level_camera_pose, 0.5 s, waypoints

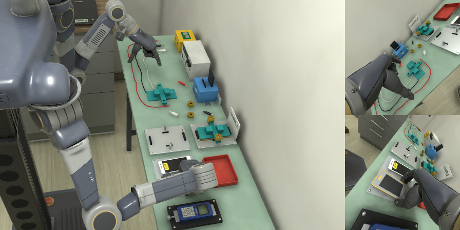R 142 1084 715, 0 100 0, -11 0 99, 54, tips 15 13 124, 23 82 125, 6 82 125, -10 40 63, -21 39 57. L -23 935 1168, 0 100 0, -100 0 3, 72, tips 15 12 123, 15 -105 124, 6 -43 75, -10 -40 66, -21 -39 59. Base. Camera 1957, 7 72 69, 100 -9 0
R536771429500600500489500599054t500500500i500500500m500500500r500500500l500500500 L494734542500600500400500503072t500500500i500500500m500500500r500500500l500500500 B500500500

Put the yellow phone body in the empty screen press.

R536755429500600500489500599039t501523497i500488499m500487498r500500495l500500496 Li500500501
